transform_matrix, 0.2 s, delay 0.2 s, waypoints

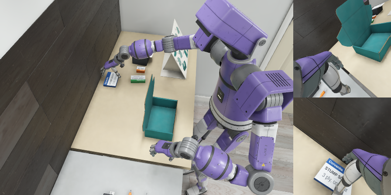R 489 -562 47, -1 1 -100, 91 -41 -1, 96, tips 15 -12 123, 21 106 124, 4 106 125, -13 107 121. L 370 134 137, 0 -1 -100, -64 77 -1, 62, tips 15 -8 125, 21 -85 126, 4 -86 125, -13 -86 122. Base. Camera 612 591 1147, -20 -62 -76, -95 30 1
right matrix: 0.411 0.912 -0.007 0.489 0.912 -0.411 0.007 -0.562 0.003 -0.009 -1.000 0.047; gripper: 0.096; thumb: 0.015 -0.012 0.123; index: 0.021 0.106 0.124; middle: 0.004 0.106 0.125; ring: -0.013 0.107 0.121
left matrix: -0.767 -0.642 0.004 0.370 -0.642 0.767 -0.006 0.134 0.001 -0.008 -1.000 0.137; gripper: 0.062; thumb: 0.015 -0.008 0.125; index: 0.021 -0.085 0.126; middle: 0.004 -0.086 0.125; ring: -0.013 -0.086 0.122
base: 0.000 0.000 0.000

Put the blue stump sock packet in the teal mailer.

right matrix: 0.418 0.908 0.001 0.492 0.908 -0.418 -0.002 -0.563 -0.002 0.002 -1.000 0.013; middle: 0.004 0.107 0.125; ring: -0.012 0.107 0.121
left matrix: -0.769 -0.639 0.011 0.370 -0.639 0.769 -0.004 0.134 -0.005 -0.010 -1.000 0.137; thumb: 0.015 -0.008 0.124
